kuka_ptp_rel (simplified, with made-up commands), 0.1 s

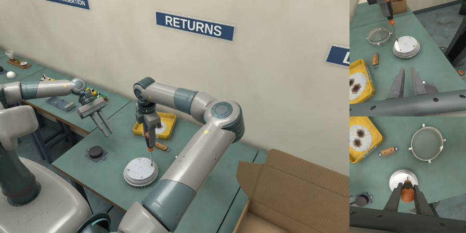R joints 108 11 -100 98 -73 81 111, 546 44 203, -1 1 -100, -45 -89 0, 32. L joints 91 67 -101 100 -46 66 -80, 539 289 135, -11 -70 -71, -99 16 0, 19. Torso joints 664. Base. Camera -49 -470 968, 65 42 -63, 54 -84 -1

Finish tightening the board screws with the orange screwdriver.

R: PTP_REL {A1 0.31, A2 0.01, A3 -0.40, A4 0.10, A5 0.24, A6 -0.43, A7 4.82}
R: GRIP(0.0)
